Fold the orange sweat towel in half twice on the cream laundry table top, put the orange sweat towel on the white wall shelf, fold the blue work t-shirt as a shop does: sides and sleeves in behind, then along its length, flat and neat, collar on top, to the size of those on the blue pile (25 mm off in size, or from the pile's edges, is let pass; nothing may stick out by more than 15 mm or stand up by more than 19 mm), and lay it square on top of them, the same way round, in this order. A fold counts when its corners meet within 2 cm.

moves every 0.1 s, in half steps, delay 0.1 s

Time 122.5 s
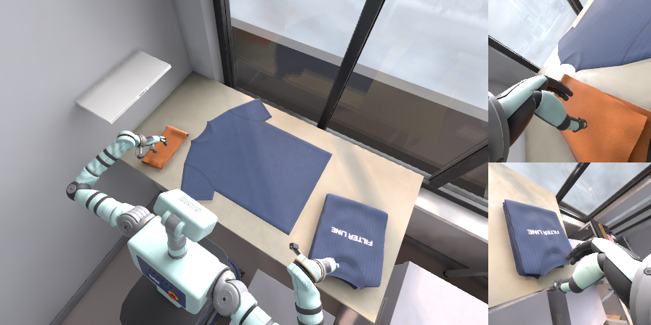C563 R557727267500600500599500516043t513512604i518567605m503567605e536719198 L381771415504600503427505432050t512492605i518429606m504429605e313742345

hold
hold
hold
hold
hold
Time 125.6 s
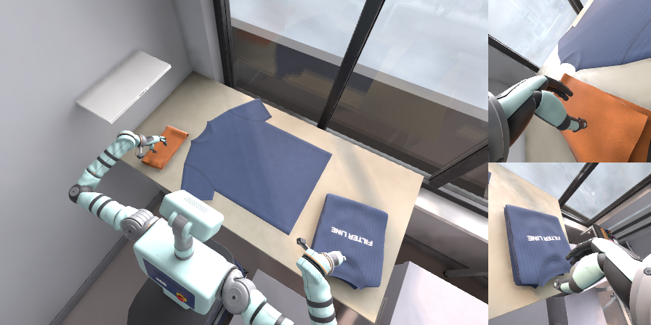C563 R564727273500600500598500521043t513512604i518567605m503567605e546719202 L381771415504600503427505432050t512492605i518429606m504429605e318741341

L499496503 B502494505
L496498504 B501495504
L498498501
hold
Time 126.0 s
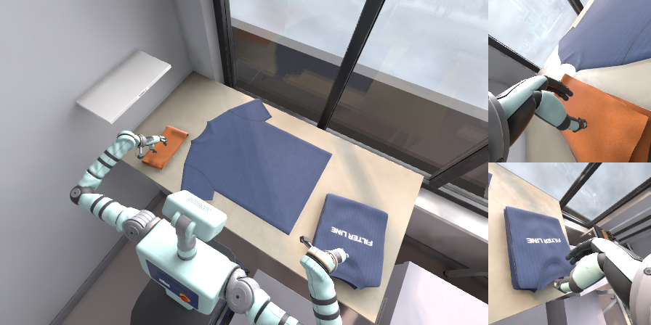C563 R566727274500600500597500523043t513512604i518567605m503567605e550719203 L381771415504600504427506432050t512492605i518429606m504429605e320740339

hold
hold
hold
hold
hold
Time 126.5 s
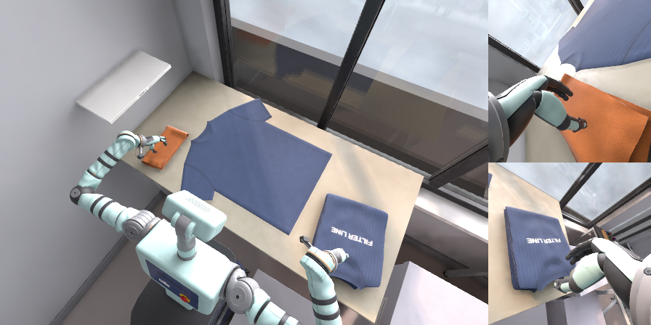C563 R566727274500600500597500523043t513512604i518567605m503567605e550719203 L381771415504600504427506432050t512492605i518429606m504429605e320740339

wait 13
R500500496
R501508488496500506500
R501518479494500514500
R505526473493498517500
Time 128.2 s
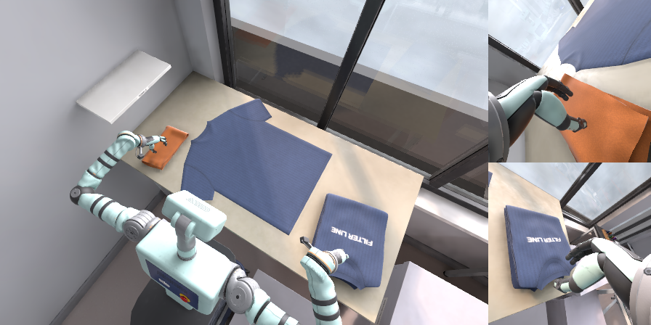C563 R566728273498600499597502523043t513512604i518567605m503567605e549719203 L381771415504600504427506432050t512492605i518429606m504429605e320740339

R506530468492498520500
R505534464489498523500
R505538462488498526500
R507540461488500526500
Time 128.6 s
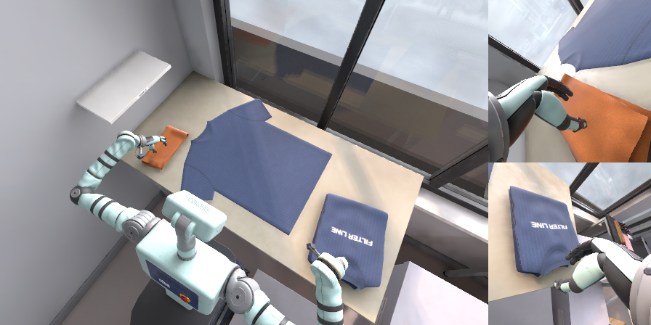C563 R567735267483598492595519523043t513512604i518567605m503567605e547722198 L381771415504600504427506432050t512492605i518429606m504429605e320740339

R505542460488498526500
R505542460487498524500
R505540462487498524500
R505536466487498524500e497508495
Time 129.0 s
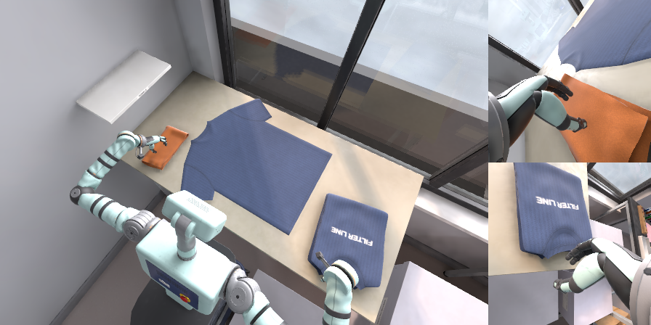C563 R567745258464592483589539522043t513512604i518567605m503567605e543724194 L381771415504600504427506432050t512492605i518429606m504429605e320740339

R504534467488500521500
R505528470491500518500
R504522476494498514500
R500512487
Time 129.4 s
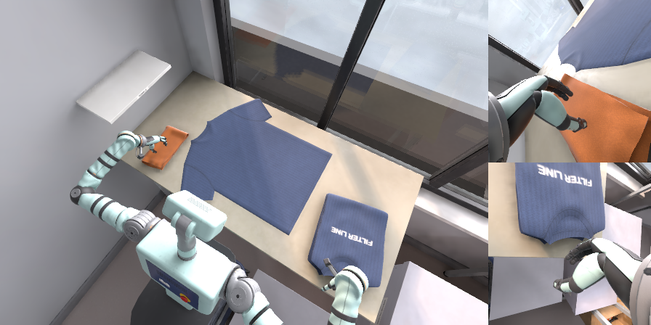C563 R568753251449582475581556518043t513512604i518567605m503567605e542725192 L381771415504600504427506432050t512492605i518429606m504429605e320741339

R497502495499500503500
hold
hold
hold
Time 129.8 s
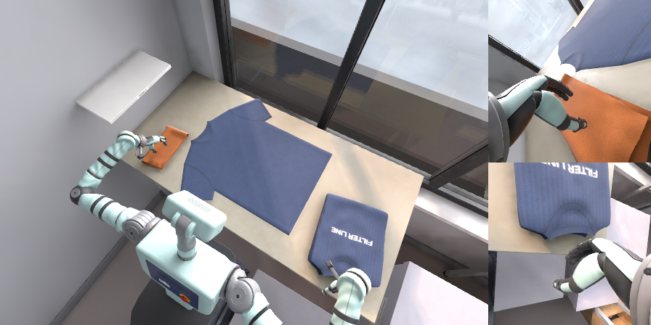C563 R568755249446580474579559518043t513512604i518567605m503567605e542725192 L381771415504600504427506432050t512492605i518429606m504429605e320741339

hold
R502498499
R504498500
hold
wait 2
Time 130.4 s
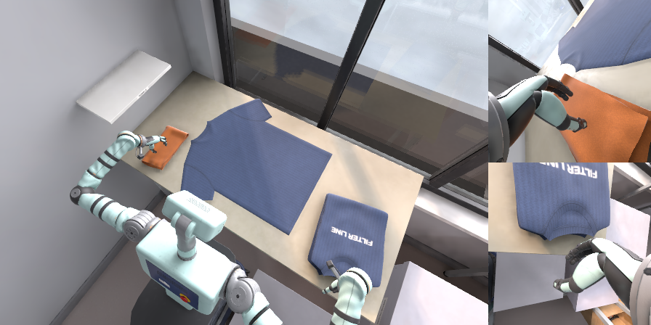C563 R569755249446580474579559518043t513512604i518567605m503567605e542725192 L381771415504600504427506432050t512492605i518429606m504429605e320741339

L495496485502498499500t500495500i500505500m500505500
L490498471504496498500t500489500i500510500m500510500
L489498465503494496500t500488500i500511500m500512500
L490498462503494496500t500489500i500512500m500512500
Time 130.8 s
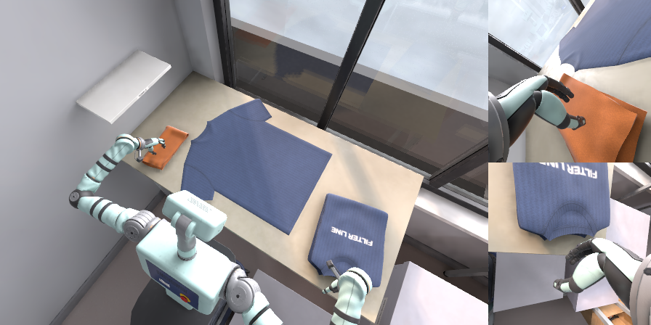C563 R569755249446580474579559518043t513512604i518567605m503567605e542725192 L380771410506600506429508430033t512483605i518438606m504438605e317744334

L489498461503496496500t500489500i500513500m500512500
L489498461504496496500t500489500i500507500m500510500
L490500458504494496500t500496500i500507500m500505500
L489502456503494496500t500497500i500502500m500501500
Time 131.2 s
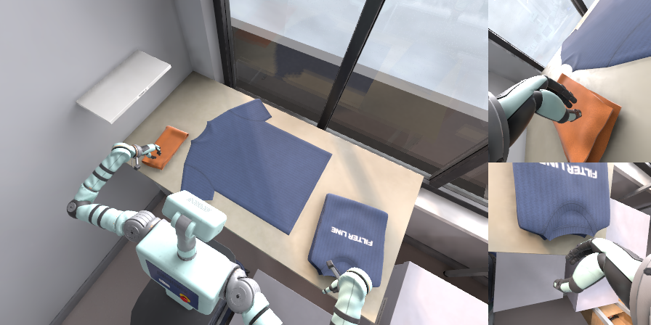C563 R569755249446580474579559518043t513512604i518567605m503567605e542725192 L378772403508599509432512428011t513472605i518449606m504450605e315748327

L489502456503494496500t501493498i500507498m500502499
L489504456504494496500t500497500i500501500m500502500
L490508453504494496500t500499500
L489512452503494496500i500498500
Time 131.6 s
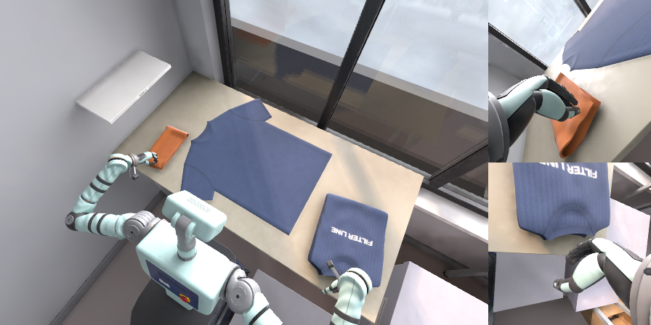C563 R569755249446580474579559518043t513512604i518567605m503567605e542725192 L376773393510599513436517425004t513468604i518453605m504452605e314754316

L491516455503494496500
L493518463503494496500
L496520478
L498524492501498497500
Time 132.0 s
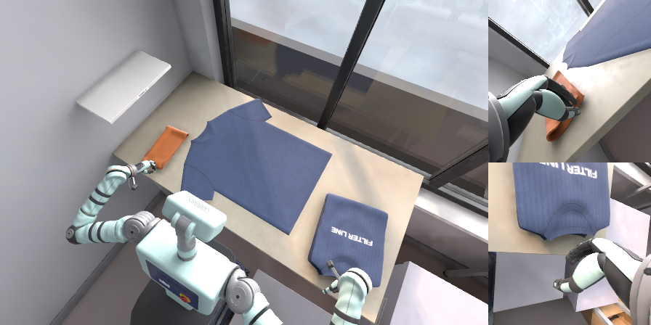C563 R569755249446580474579559518043t513512604i518567605m503567605e542725192 L374778384512598516440520422005t513469605i518452605m504452605e314761302

L500528500
L501528502500500500500
L499516503
L500502504
